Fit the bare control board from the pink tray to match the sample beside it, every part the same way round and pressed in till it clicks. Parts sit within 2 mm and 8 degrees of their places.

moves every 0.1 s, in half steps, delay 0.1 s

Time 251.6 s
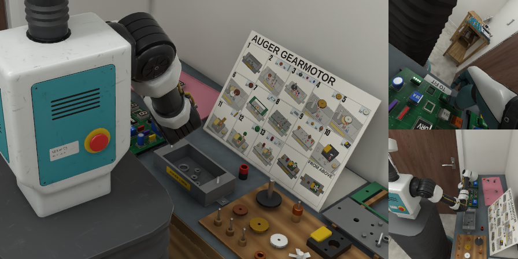C535 R457748603500600500426500433009t515529625i515564625m506544574r490540566l479539559e504708551

R498522496t499500500
R498528496
R498532496496500502500
R500532496
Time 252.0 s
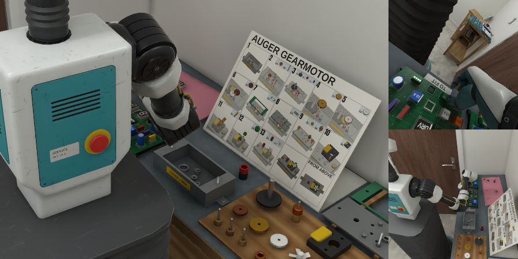C535 R457748603501600502426502433009t516530624i515564625m506544574r490540566l479539559e503709551

R499532494t498499501
Rt498499501
R497532495
Rt498498501
R497528495
R497512495t497497502
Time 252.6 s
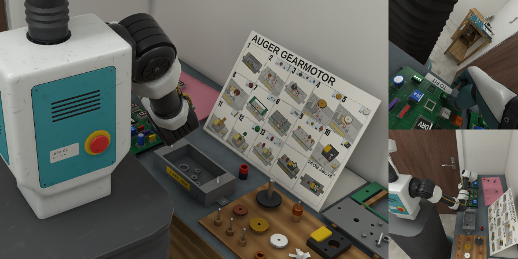C535 R457749603502600502426502432008t516531623i515564625m506544574r490540566l479539559e503709551

R498496496495502504500
R507484506497506504500
R518472520499512503500t498496501i500501500
R541450540499524503500t501499499
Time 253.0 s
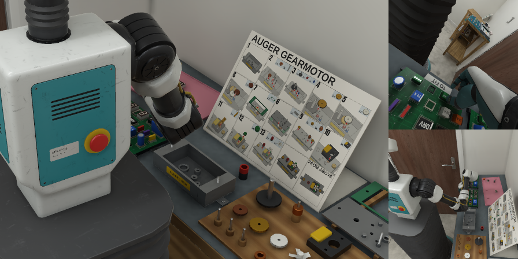C535 R458746605501600500424501436011t513528625i515564625m506544574r490540566l479539559e507707553

R561434559501534502500t501501499
R577434574500542500500
R583446582500546500500t501501500
R585468586500548500500
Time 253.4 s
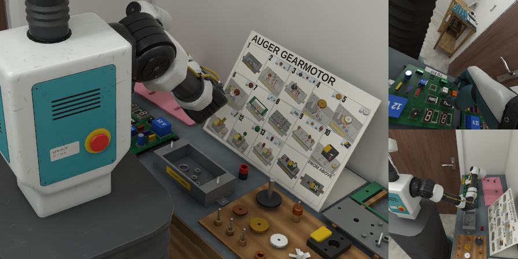C535 R473735619500600499409500459011t514529625i515565625m506544574r490540566l479539559e522694560

R585490586501548502500
R580518579501546502500
R572536572502540499500
R554540552501530497500
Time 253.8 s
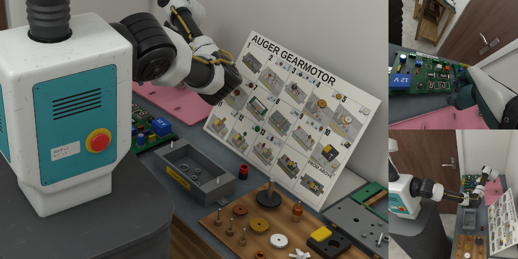C535 R490737637499600499401499490010t515529625i515565625m506544574r490540566l479539559e525687564

R530530530502518499500
R512516512502508499500
hold
R498496496
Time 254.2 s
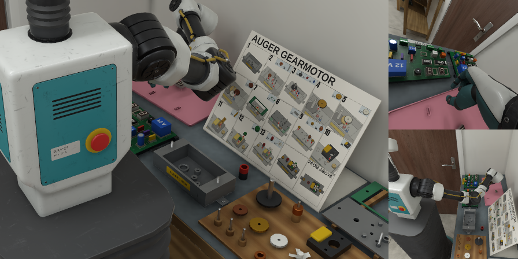C535 R494741641500600500400499498010t515529625i515565625m506544574r490540566l479539559e522687566

hold
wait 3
R497496495
hold
hold
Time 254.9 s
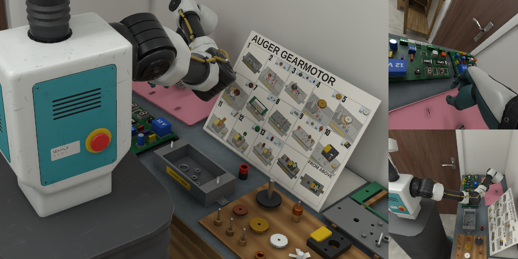C535 R494741641500600500400500498010t515529625i515565625m506544574r490540566l479539559e522687566

hold
B502500500
B507501500
R499496498 B515502500
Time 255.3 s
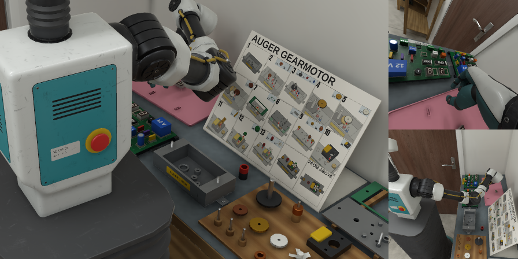C535 R493741641500600500400500498010t515529625i515565625m506544574r490540566l479539559e522687566

B524503499
B532504499
B538505499
B542506499
